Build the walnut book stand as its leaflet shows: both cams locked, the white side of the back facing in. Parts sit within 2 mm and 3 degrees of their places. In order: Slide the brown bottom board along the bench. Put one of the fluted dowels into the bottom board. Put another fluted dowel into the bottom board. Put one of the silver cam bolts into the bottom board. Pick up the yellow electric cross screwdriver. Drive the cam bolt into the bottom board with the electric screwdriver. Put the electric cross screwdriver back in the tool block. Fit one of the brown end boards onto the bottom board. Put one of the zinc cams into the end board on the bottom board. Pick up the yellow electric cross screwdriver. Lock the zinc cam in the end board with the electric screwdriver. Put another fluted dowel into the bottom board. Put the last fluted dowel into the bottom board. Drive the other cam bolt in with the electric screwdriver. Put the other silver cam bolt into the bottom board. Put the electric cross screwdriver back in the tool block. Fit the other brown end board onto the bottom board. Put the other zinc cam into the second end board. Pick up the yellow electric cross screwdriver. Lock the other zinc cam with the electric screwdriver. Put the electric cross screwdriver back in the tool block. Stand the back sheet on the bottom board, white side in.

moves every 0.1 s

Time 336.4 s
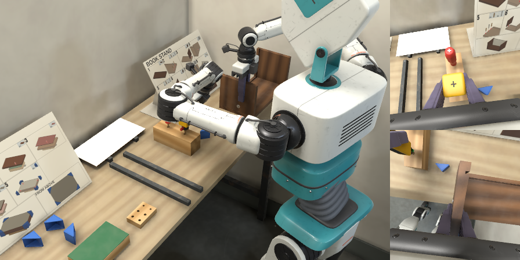C536 R545739627500600500556500583016e618654637 L484747612458586528556500583042e481680525

L500500500500500500490
L500500500500500500490
L500500499500500500490
hold
hold
hold
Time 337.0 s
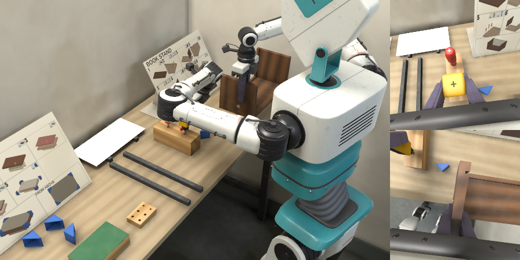C536 R545739627500600500556500583016e618654637 L484747612458586528556500583042e481680525

hold
hold
L500488499
L501476499
L501466500
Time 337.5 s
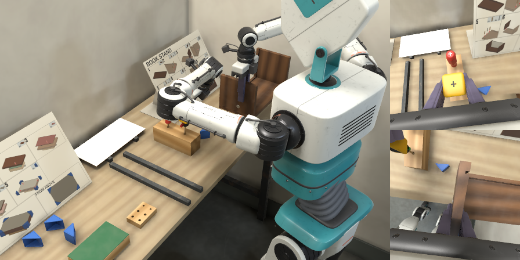C536 R544739627500600500556500583016e618654637 L484741612458586528556500583042e481678525

L501463500
L500461499e502480498
L500463499e502480497
L501477499
L501491499
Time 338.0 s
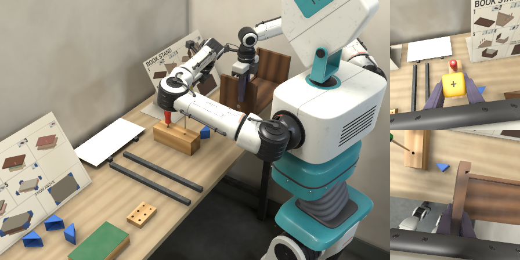C536 R545739627500600500556500583016e618654637 L484725612458586528556500583042e481669524

L500499500
hold
hold
L503502490509493491500
L504506481517486482500
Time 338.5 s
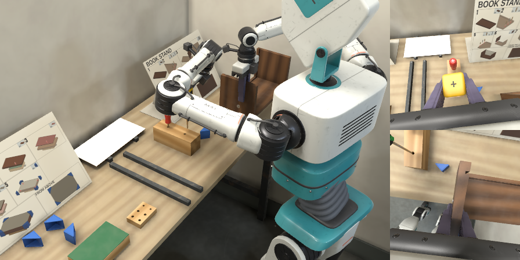C536 R545739627499600500556501583016e618654637 L485727610463587533549488586042e480671521

L504511475519483477500
L506514475517482474500e482524448
L508516476514482472500e487522448
L509515477512482471500e492520451
L511515479510482471500
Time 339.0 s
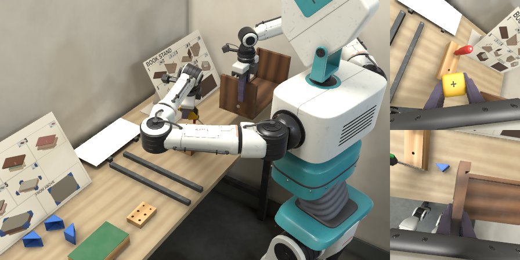C536 R545739627500600500556500583016e618654637 L488735597493586551501449586042e471683493

L514515482509483470500
L518514486508484469500
L521514489507484469500
L525513492506485469500
L528513494505485468500
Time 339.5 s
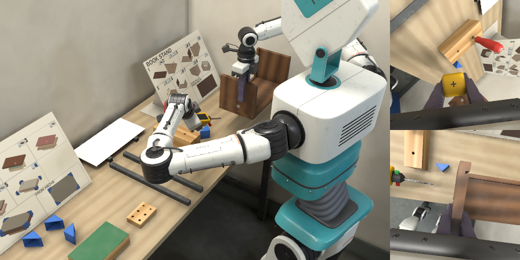C536 R545739627500600500556500583016e618654637 L500743591523572566446453570042e473693474

L530513496503487467500
L531512497500489466500
L530512497498490465500
L528511497497492468500
L517507498498495481500
